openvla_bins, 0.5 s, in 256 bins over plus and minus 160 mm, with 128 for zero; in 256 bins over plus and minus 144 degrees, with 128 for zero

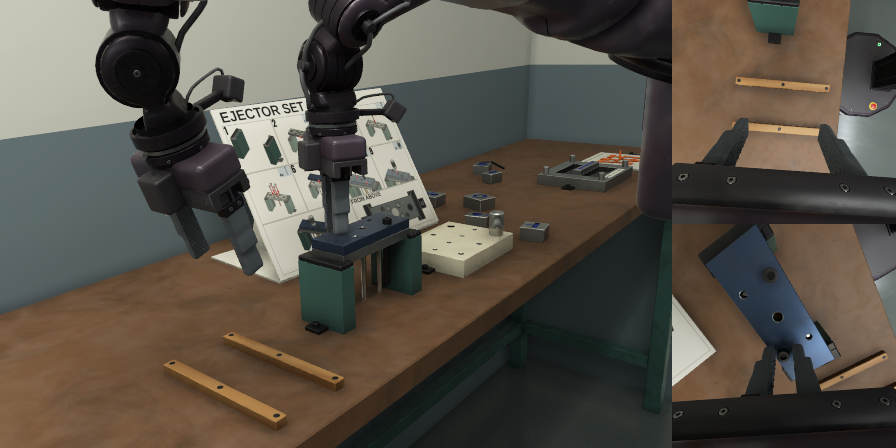R 1 -3 859, 4 96 28, 38 25 -89, 19. L -117 29 656, 25 82 52, 76 16 -63, 75. Base. Camera 375, -4 -96 -29

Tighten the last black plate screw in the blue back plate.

129 128 128 126 77 113 43 128 128 128 128 128 128 174 128 128 128
